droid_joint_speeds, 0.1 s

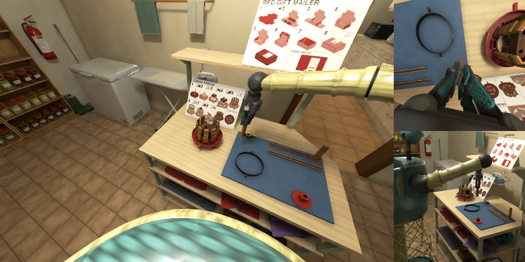R joints 114 25 62 95 111 73 -87, 773 -32 216, -1 -2 -100, 53 84 -2, 7. Torso joints 709. Base. Camera 128 28 712, 68 25 -70, 34 -94 0

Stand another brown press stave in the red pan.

[-0.07, -0.30, 0.17, -0.10, 0.01, 0.01, -0.37, 1.00, 0.000, 0.000, 0.000, 0.00]
